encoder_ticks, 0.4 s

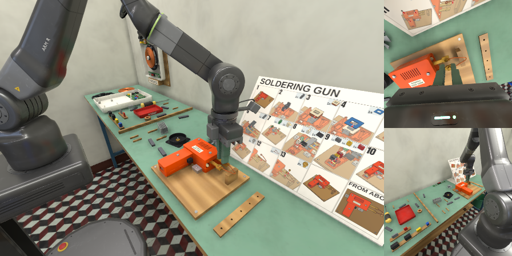R joints 35 54 74 0 53 -18, 494 -381 80, 0 0 -100, -29 -96 0, 14. Torso joints 487. Base. Camera 179 -667 402, 52 72 -47, 79 -61 -5
2444,2657,2889,2048,2646,1842,14,487,0,0,2048

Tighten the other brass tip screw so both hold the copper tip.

2439,2664,2874,2047,2656,1287,14,487,0,0,2048
